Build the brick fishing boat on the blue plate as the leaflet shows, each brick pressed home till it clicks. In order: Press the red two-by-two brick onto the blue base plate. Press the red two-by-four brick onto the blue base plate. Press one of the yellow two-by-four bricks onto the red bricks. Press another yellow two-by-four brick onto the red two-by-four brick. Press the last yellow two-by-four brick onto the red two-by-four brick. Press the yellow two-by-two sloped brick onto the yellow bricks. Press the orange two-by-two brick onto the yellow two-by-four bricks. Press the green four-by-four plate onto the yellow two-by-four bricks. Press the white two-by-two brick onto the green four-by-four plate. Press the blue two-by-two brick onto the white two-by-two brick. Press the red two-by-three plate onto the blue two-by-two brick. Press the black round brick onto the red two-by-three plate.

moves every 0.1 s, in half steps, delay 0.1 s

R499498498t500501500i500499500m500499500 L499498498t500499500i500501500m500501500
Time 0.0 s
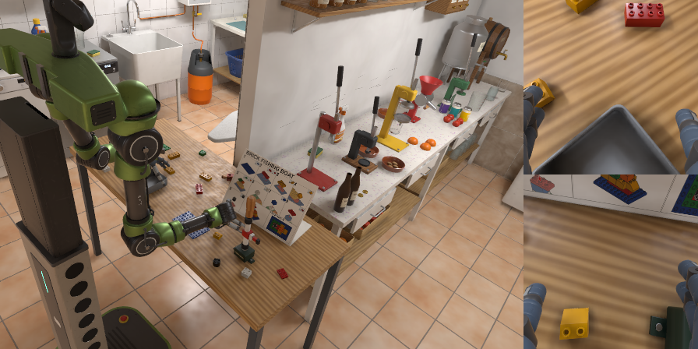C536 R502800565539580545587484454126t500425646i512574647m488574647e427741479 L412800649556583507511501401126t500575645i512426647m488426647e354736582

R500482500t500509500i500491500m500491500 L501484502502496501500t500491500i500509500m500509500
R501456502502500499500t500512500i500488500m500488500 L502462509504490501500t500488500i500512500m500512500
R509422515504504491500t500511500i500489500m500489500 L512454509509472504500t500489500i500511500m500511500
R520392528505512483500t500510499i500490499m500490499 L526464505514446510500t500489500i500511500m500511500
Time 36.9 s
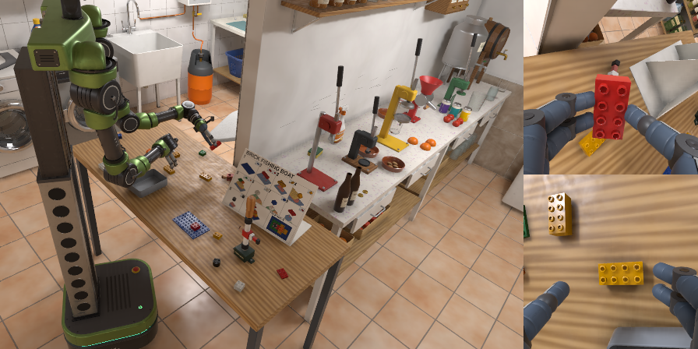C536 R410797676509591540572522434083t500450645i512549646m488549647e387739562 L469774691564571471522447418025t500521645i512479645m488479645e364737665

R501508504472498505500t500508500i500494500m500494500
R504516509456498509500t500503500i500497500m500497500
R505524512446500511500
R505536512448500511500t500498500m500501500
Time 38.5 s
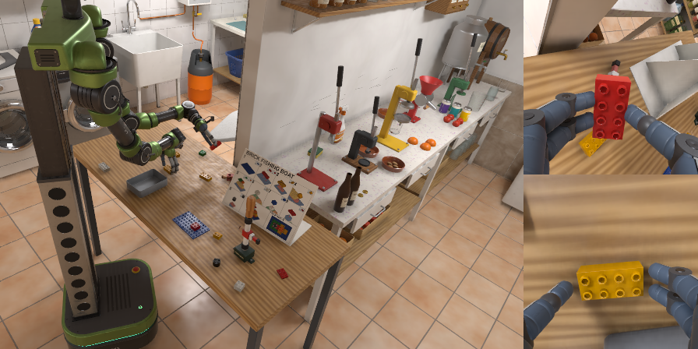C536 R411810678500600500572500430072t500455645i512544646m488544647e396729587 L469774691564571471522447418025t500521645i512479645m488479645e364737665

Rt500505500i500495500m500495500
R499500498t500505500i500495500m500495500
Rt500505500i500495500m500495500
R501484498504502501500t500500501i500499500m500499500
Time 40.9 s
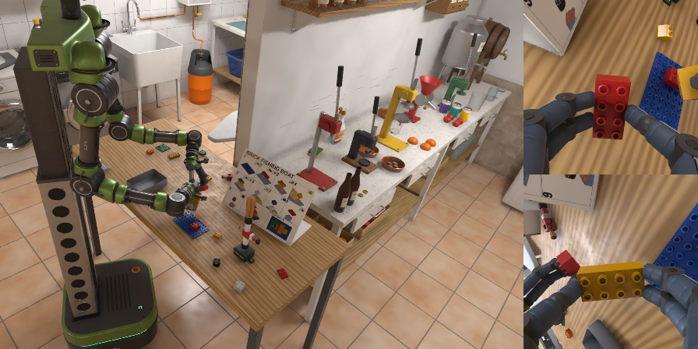C536 R459786590518575564484567427057t500464645i512538646m488538646e361739545 L461791618537581455457472414025t500521645i512479645m488479645e362739650

R539486343495536497500 L478522339552546530500
R531484341495536497500 L478514354560542532500
R523484341495538497500 L478506379562534531500
R517484347495540495500 L480508412554526524500
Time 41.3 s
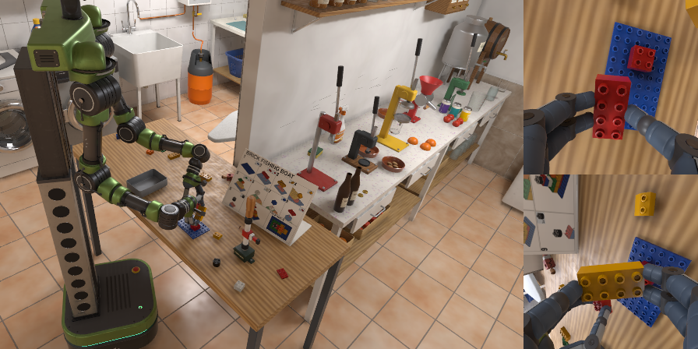C536 R467784561534575556469566431057t500464645i512538646m488538646e364739551 L456796589510597477436489424025t500521645i512479645m488479645e377735640

R510484360495538495500 L483520448539516516500
R504484381496536493500 L486526476522508510500
R502486405495530495500 L489522493
R501490434495522495500 L496512501
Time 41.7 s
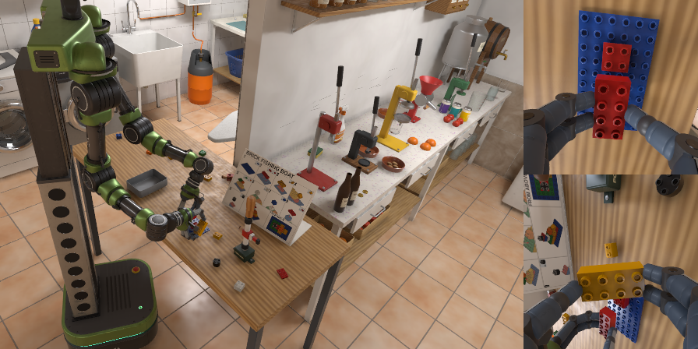C536 R469781538547575547457566438057t500464645i512538646m488538646e368740554 L454800580499600499430499429025t500521645i512479645m488479645e388728629

R499494463 L498506501
R498496483498506499500
hold
hold
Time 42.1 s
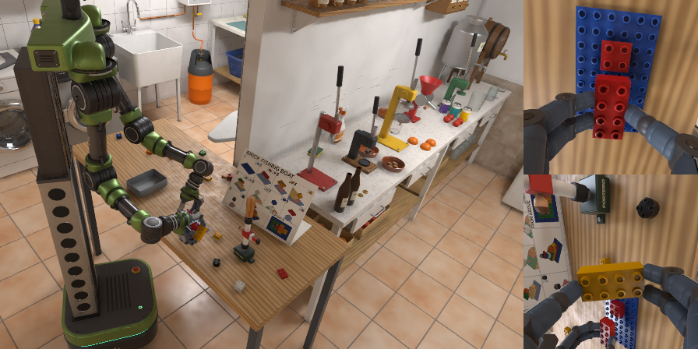C536 R470780531552575542454565440057t500464645i512538646m488538646e369740555 L453801580499600499430499429025t500521645i512479645m488479645e389727628

L498498501
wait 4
R497498503 L497500503
R497498505
hold
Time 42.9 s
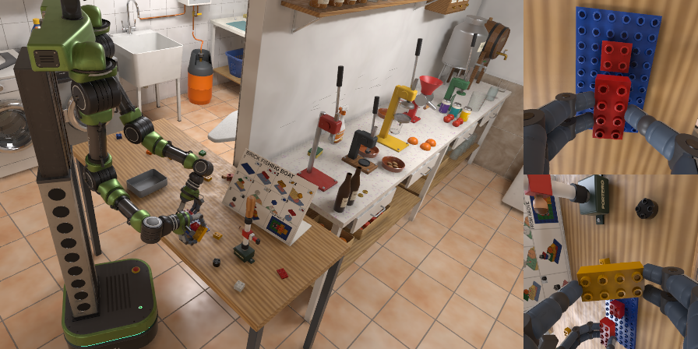C536 R470780531552575541453565440057t500464645i512538646m488538646e369740555 L453801580499600499430499429025t500521645i512479645m488479645e389727628

R497498503
hold
L498498501
hold
L498500501
L496506499
L494514498502500501500
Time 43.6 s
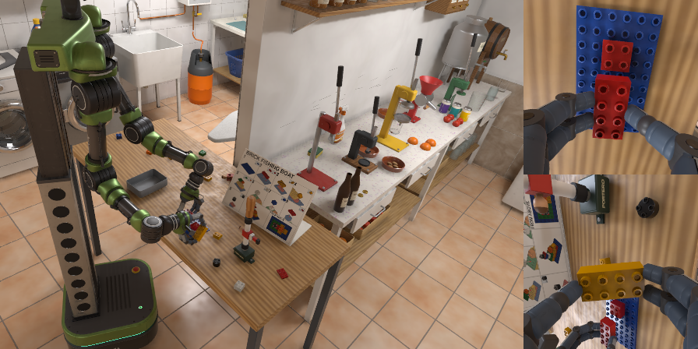C536 R470780531552575541453565440057t500464645i512538646m488538646e369740555 L453801581499600499430499429025t500521645i512479645m488479645e389727628

L494524498
L496528499
L498528499501500498500
L498522501
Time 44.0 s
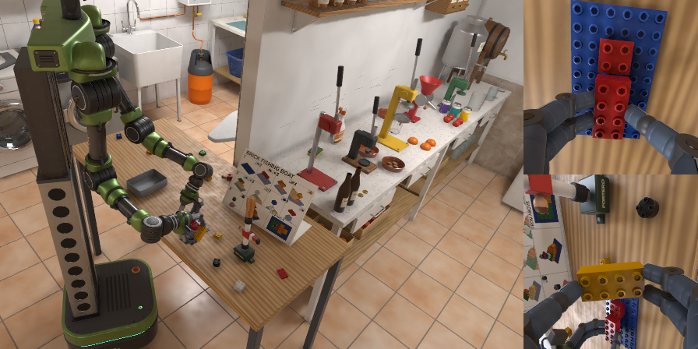C536 R470780531552575541453565440057t500464645i512538646m488538646e369740556 L453805580499600500430499429025t500521645i512479645m488479645e390726627

L498518501
L498516501t500470485i500525490m500524490
L498524501
L498530501
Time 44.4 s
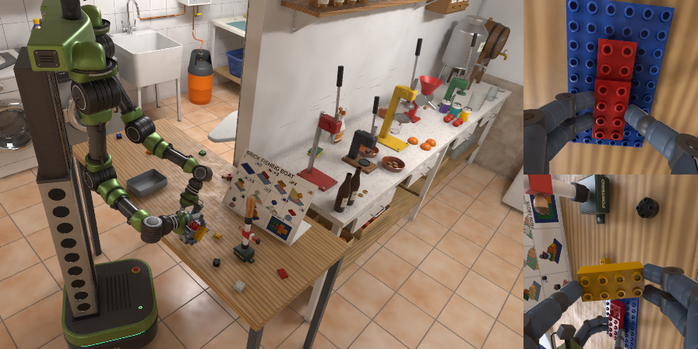C536 R470780531552575541453565440057t500464645i512538646m488538646e369740556 L453808580499600500430500429025t500520645i512478645m488478645e391725627

L498538501t500469483i500523491m500523491
L498542501
hold
L497530503
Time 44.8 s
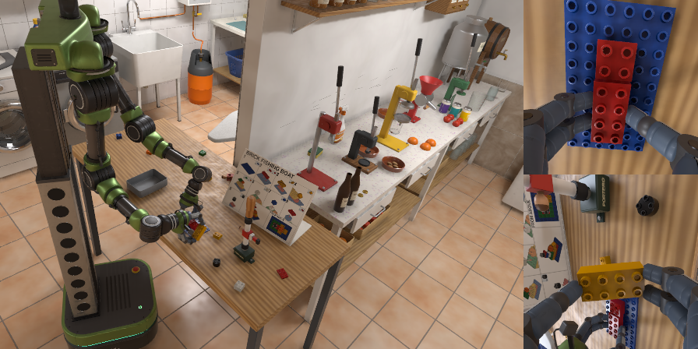C536 R469780532552575541453565440057t500464645i512538646m488538646e369739555 L453810580500600500430500429025t500520643i512478644m488478644e393724626

L497514503
L497506503
L497500503
L499496504
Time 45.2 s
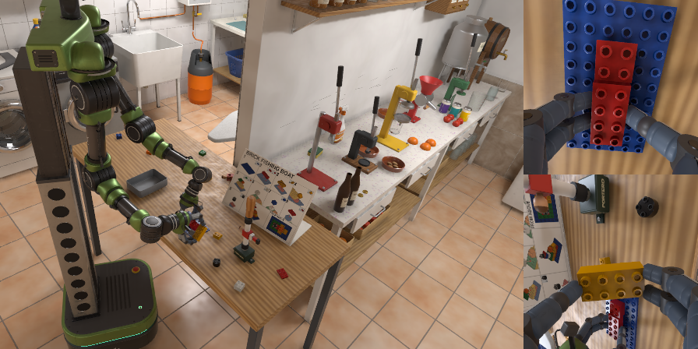C536 R469780531552575541453565440057t500464645i512538646m488538646e369740555 L453810580500600500430500429025t500519643i512478645m488478644e392725626

hold
L497498503
hold
Lt500471486i500525491m500525491
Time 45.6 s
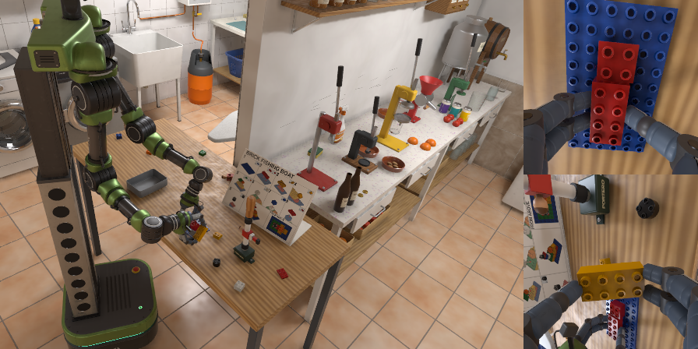C536 R470780531552575541453565440057t500464645i512538646m488538646e369740555 L453810580499600500430500429025t500519643i512477645m488477645e392725626

hold
hold
L497490497
L497484495
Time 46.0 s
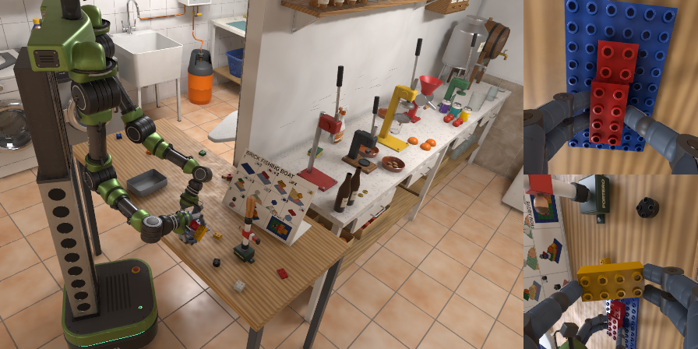C536 R470780531552575541453565440057t500464645i512538646m488538646e369740556 L453810580499600500430500429025t500518643i512476646m488476645e392725627

L497488495i500527490m500527490
L497498497
L496514499
L498526499
